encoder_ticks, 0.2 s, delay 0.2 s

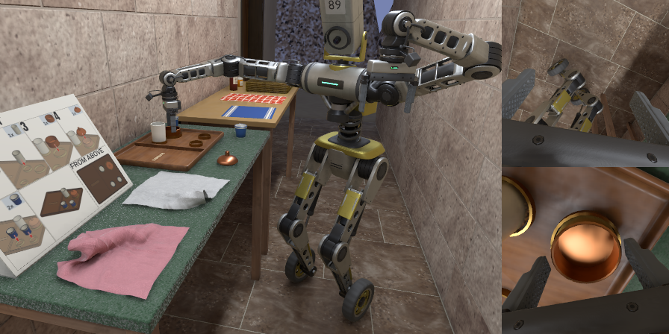R joints 102 59 -117 51 -75 81 9, 492 -543 51, 0 0 -100, -35 -94 0, 86. L joints 159 66 -132 105 119 -106 79, 351 350 273, 0 0 -100, 71 -71 0, 110. Torso joints 367. Base. Camera 1247 798 480, -63 -68 -38, -74 67 1
3212,2723,716,2628,1199,2973,2155,86,3854,2796,547,3244,3405,844,2943,110,367,0,0,2048

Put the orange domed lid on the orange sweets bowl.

3285,2745,729,2834,1157,3008,2307,75,3854,2796,547,3243,3405,844,2943,110,367,0,0,2048
